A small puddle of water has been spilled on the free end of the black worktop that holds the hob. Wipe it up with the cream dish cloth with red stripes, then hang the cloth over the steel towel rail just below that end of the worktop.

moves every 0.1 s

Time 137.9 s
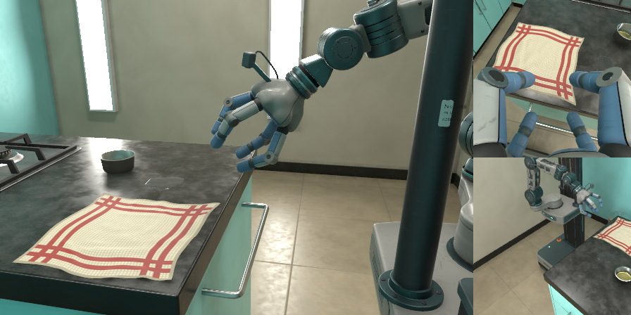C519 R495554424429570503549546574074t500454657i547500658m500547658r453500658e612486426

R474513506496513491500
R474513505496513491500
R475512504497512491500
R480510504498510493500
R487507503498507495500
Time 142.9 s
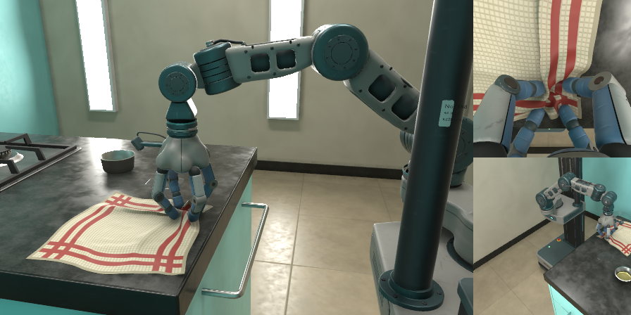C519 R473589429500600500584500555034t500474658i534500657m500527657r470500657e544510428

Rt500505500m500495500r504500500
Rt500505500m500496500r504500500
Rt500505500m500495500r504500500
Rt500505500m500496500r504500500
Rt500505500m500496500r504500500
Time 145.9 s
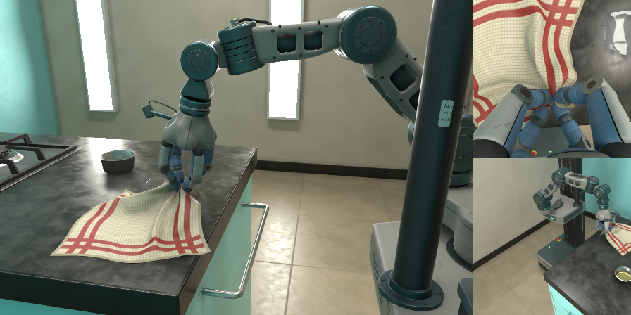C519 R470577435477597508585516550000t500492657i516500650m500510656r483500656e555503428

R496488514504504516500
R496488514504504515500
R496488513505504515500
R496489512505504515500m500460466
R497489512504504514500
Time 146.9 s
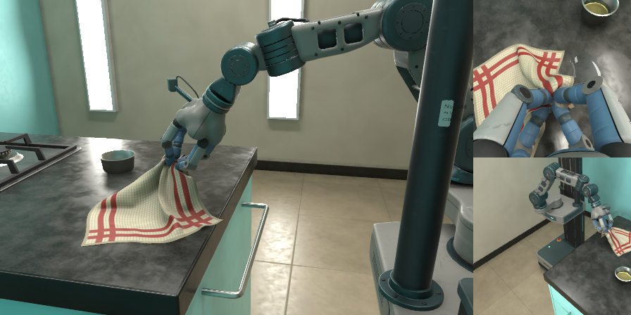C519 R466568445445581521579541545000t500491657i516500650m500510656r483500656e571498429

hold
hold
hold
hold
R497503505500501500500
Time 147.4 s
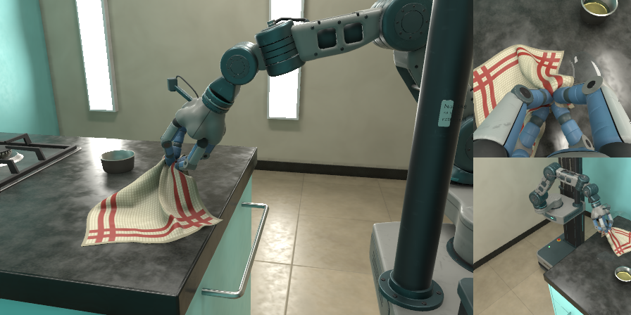C519 R466568445445581522579541545000t500491657i516500650m500510656r483500656e571498428

R492507511500502500500
R485511519500504501500
R480514526500505501500
R478515529501506501500e477520508
R478516530501507501500e476519507
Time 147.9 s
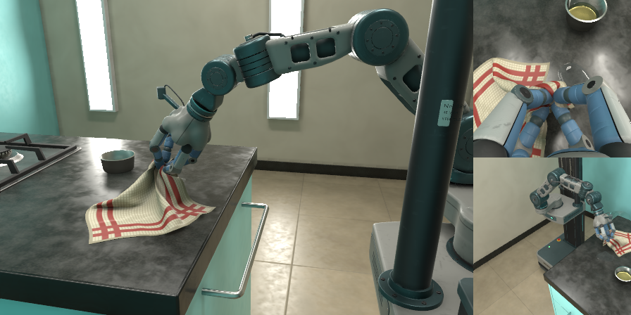C519 R457575458447581527583542538000t500491657i516500650m500510656r483500656e562504431

R481515530501506501500e476518509
R483515530500505501500
R492512531500504502500
R499512531
R504510531
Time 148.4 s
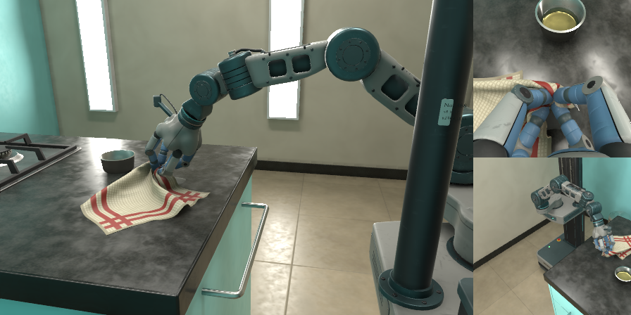C519 R452582474448580530585543532000t500491657i516500650m500510656r483500656e553512438

R507509531
R511508529
R514507527
R516506525
R518505521
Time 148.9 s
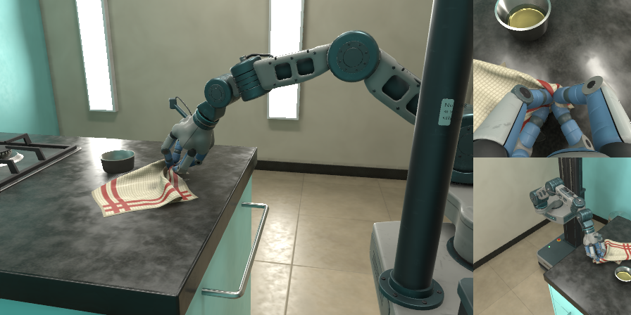C519 R459587489448580530584543532000t500491657i516500650m500510656r483500656e557513446

R519504513
R521502504
R521502493
R520501484
R517500478
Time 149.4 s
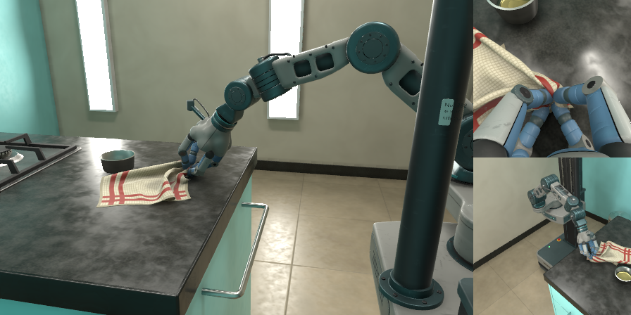C519 R469587487447579530584543532000t500491657i516500650m500510656r483500656e566509445

R512500475
R507500474
R502501472
R496500472
R490500473
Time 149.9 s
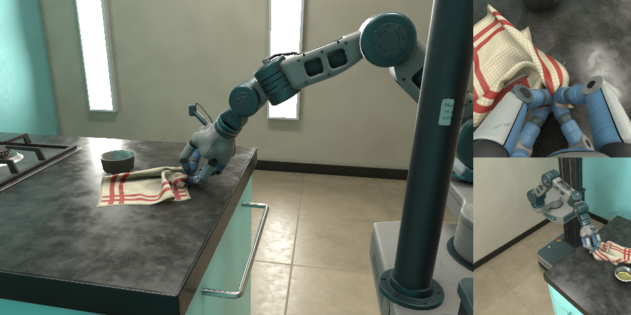C519 R471587472448580530584543532000t500491657i516500650m500510656r483500656e569506438

R484500477
R481500480
R477501485
R474500490
R473500498
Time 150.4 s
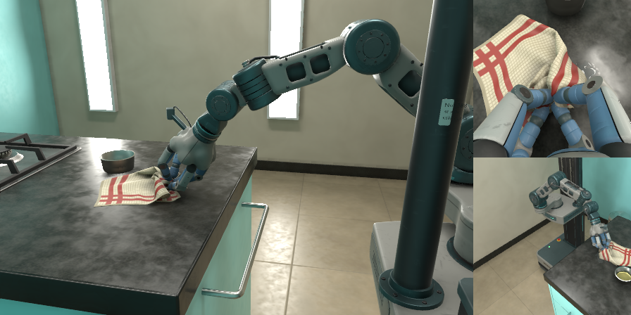C519 R459587464448580530584543532000t500491657i516500650m500510656r483500656e560508434

R474500505
R476500512e480515505
R478500517e482516508
R483500521
R489501526
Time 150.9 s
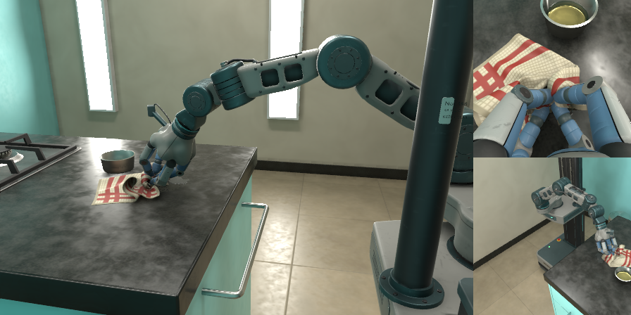C519 R447587472448580530585542532000t500491657i516500650m500510656r483500656e549515437

R494501527
R499500529
R503500530
R507500528
R511500526
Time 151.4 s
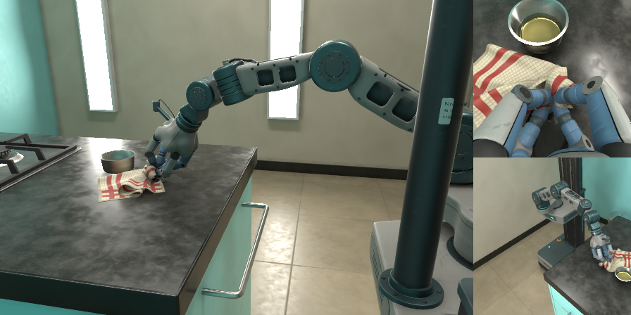C519 R448587487448580530584543532000t500491657i516500650m500510656r483500656e548518445

R516500523
R521500517
R524500510
R526500504
R526501498
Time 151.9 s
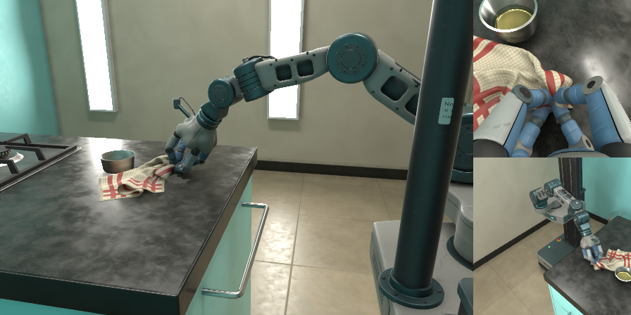C519 R460587493448580530584543532000t500491657i516500650m500510656r483500656e557514449

R524500491
R521500484
R516500478500500499500
R511500475
R505500474
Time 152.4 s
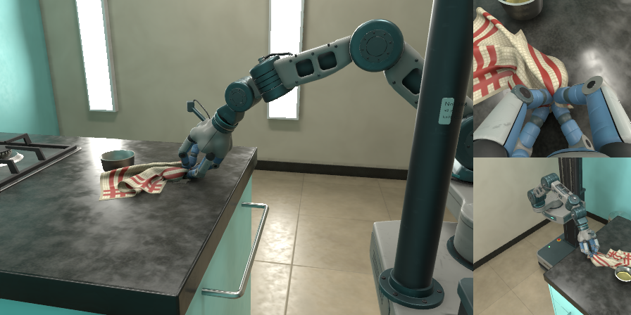C519 R469587483448580531584543533000t500491657i515500650m500510656r483500656e566508443

R499500473
R492501473
R487501474
R482500479
R477500486e482512494
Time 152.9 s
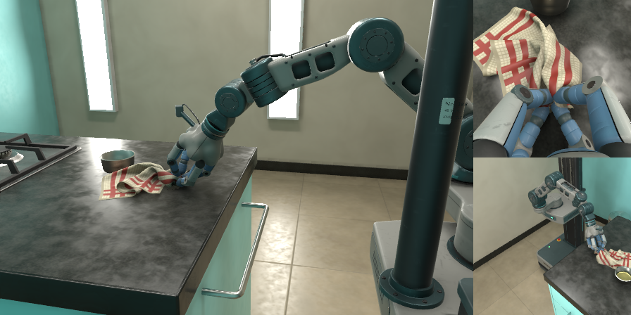C519 R463587470448580530584542533000t500491657i515500650m500510656r483500656e563508437

R474501495e480513497
R473500502
R475500511
R480500518
R488500524
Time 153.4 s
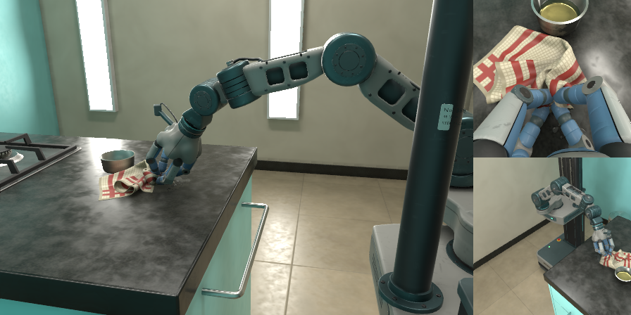C519 R451587475449580530585542532000t500491657i515500650m500510656r483500656e552514438

R495501527
R503500528
R509500526
R516500520
R522500512
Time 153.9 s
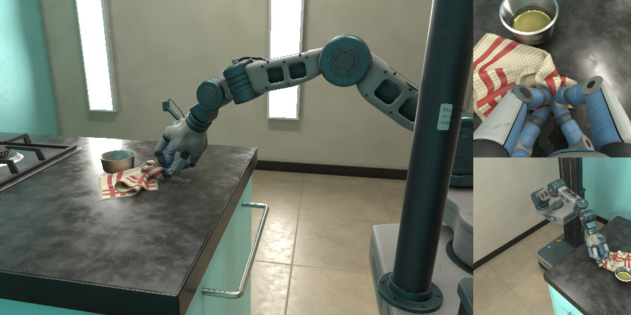C519 R455587487448580531585542532000t500491657i515500650m500510656r483500656e553515445

R525500502
R524500493
R520500484
R514500479
R503500476
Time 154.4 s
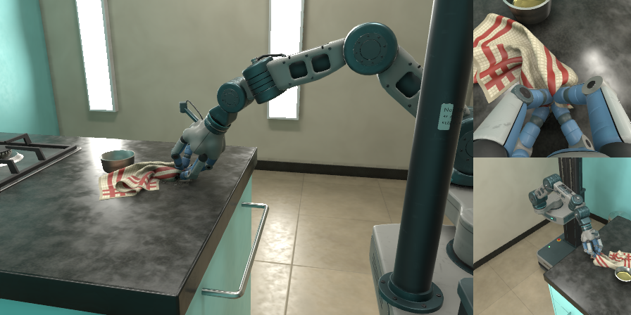C519 R465587481448580531584543533000t500491657i515500650m500510656r483500656e563510442

R493500477
R485501485
R483500497
R489500502
R496501501
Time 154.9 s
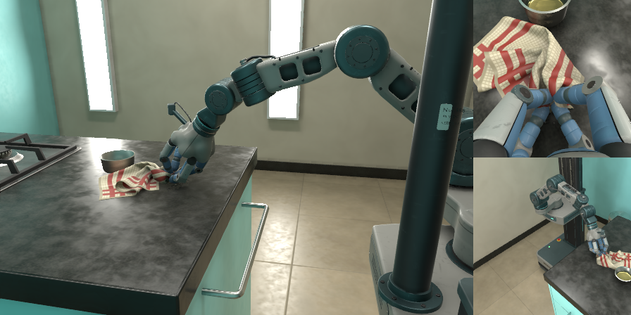C519 R459587476448580530585542532000t500491657i515500650m500510656r483500656e558511440

hold
hold
R503492498
R507483497
R512469495
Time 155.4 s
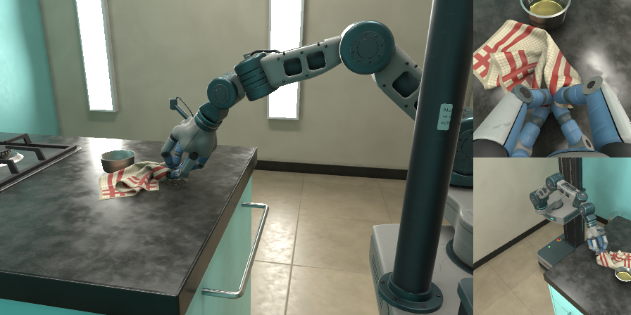C519 R461583475448580530584543532000t500491657i515500650m500510656r483500656e560509439

R516459493
R517453491
R518453490
R519454491
R521455491
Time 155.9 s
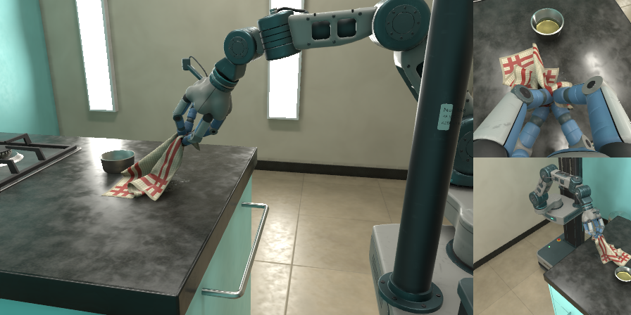C519 R470558470448580530584543533000t500491657i515500650m500510656r483500656e573498436

R524458490500499499500
R526461488500497499500
R528464486499496499500
R530467486499496499500
R531469486500495499500
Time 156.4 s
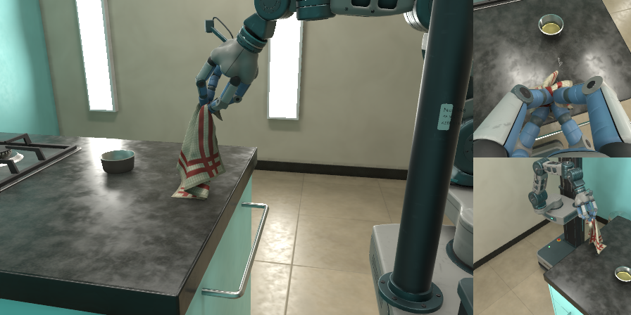C519 R485539463447580527582542538000t500491657i515500650m500510656r483500656e588490433

R532470484500495498500
R532470485499495498500
R531471485499495498500
R529474487499496499500
R525478488499496499500
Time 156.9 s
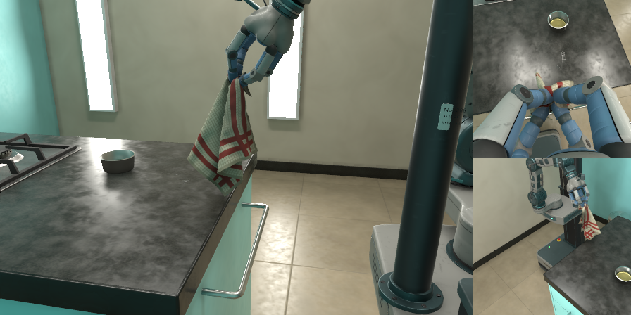C519 R501524455446581522580541544000t500491657i515500650m500510656r483500656e604486431

R520482491500497499500
R515486493500497499500
R509491495
R506494497
hold
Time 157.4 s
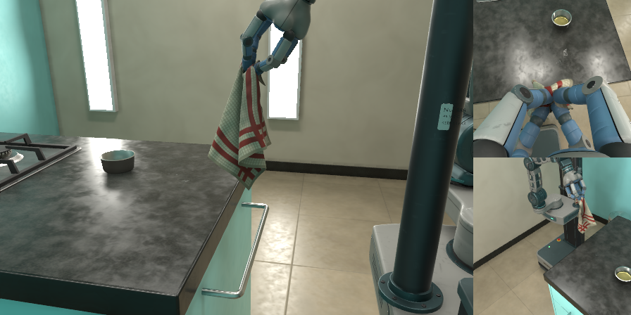C519 R507518452446582520578541547000t500491657i515500650m500510656r483500656e610486430

hold
hold
hold
hold
hold
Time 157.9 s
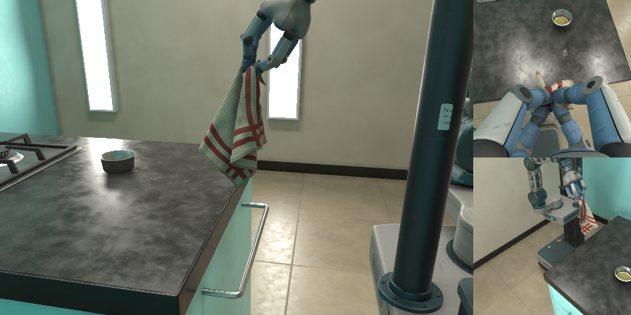C519 R507518452446582520578541547000t500491657i515500650m500510656r483500656e610486430

hold
hold
hold
hold
hold
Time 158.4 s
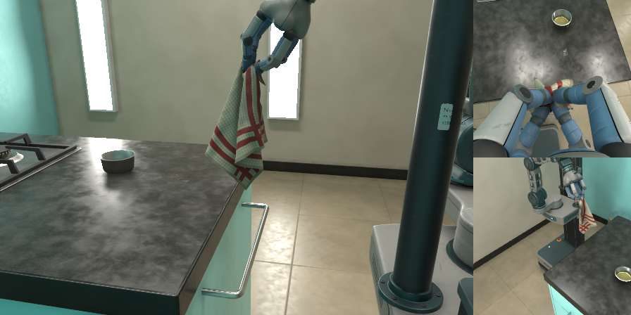C519 R507518452446582520578541547000t500491657i515500650m500510656r483500656e610486430

hold
hold
hold
hold
hold
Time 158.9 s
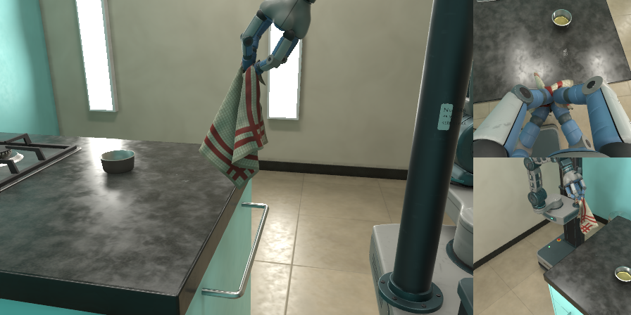C519 R507518452446582520578541547000t500491657i515500650m500510656r483500656e610486430

hold
hold
hold
hold
hold
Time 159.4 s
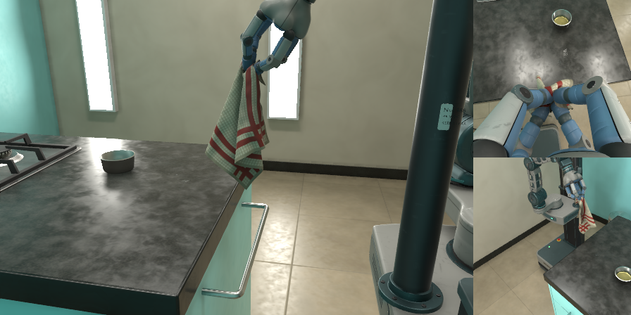C519 R507518452446582520578541547000t500491657i515500650m500510656r483500656e610486430

hold
hold
hold
hold
hold
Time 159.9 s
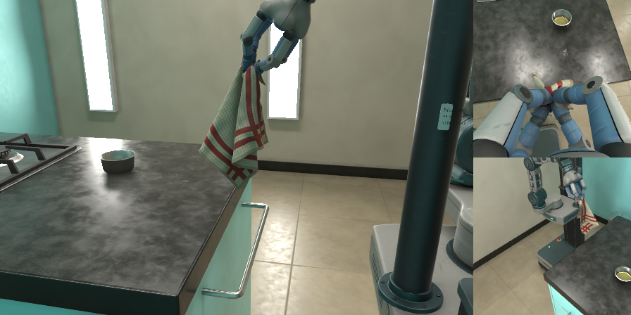C519 R507518452446582520578541547000t500491657i515500650m500510656r483500656e610486430

hold
hold
hold
hold
hold
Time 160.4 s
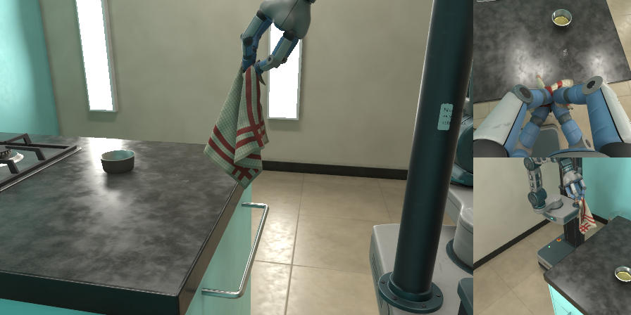C519 R507518452446582520578541547000t500491657i515500650m500510656r483500656e610486430

hold
hold
hold
hold
hold
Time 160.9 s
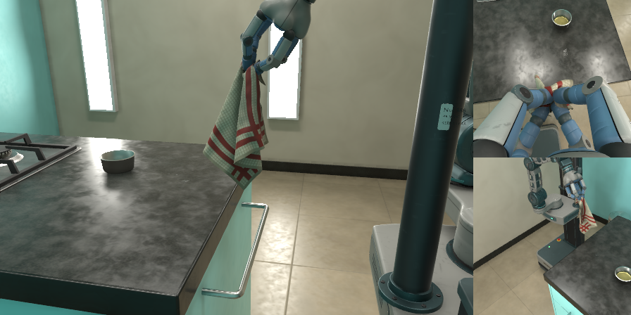C519 R507518452446582520578541547000t500491657i515500650m500510656r483500656e610486430

hold
hold
hold
hold
hold
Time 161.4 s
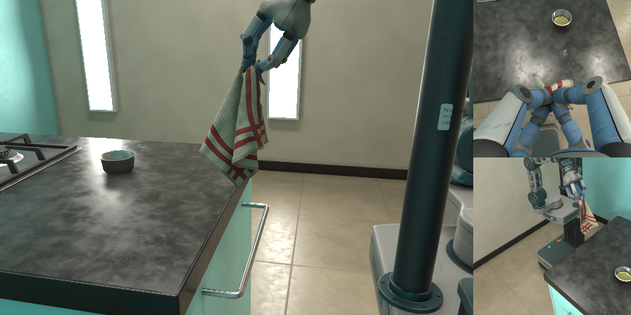C519 R507518452446582520578541547000t500491657i515500650m500510656r483500656e610486430

hold
hold
hold
hold
hold
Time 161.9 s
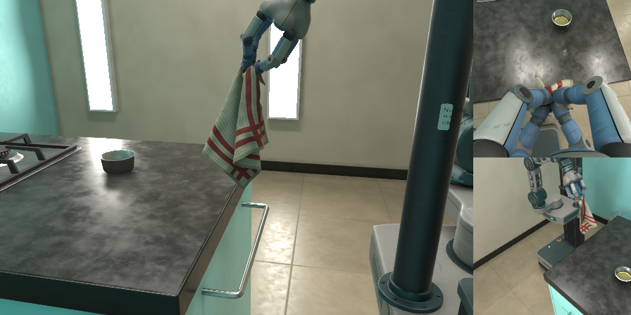C519 R507518452446582520578541547000t500491657i515500650m500510656r483500656e610486430

hold
hold
hold
hold
R494502504
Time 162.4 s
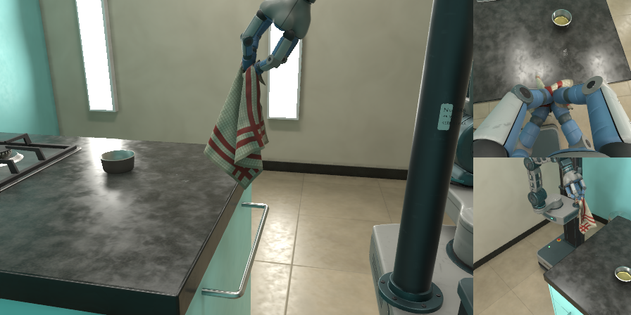C519 R507518452446582520578541547000t500491657i515500650m500510656r483500656e610486430

R486506509
R475512516
R467517521
R463520524
R463521524
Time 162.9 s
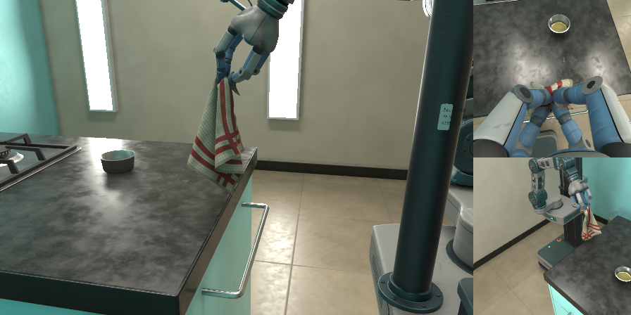C519 R492527463447582520579540547000t500491657i515500650m500510656r483500656e597488433

R466524522500501501500
R470528519500503501500
R474534517501504502500
R477538515501505502500
R480542513501506502500e482514504
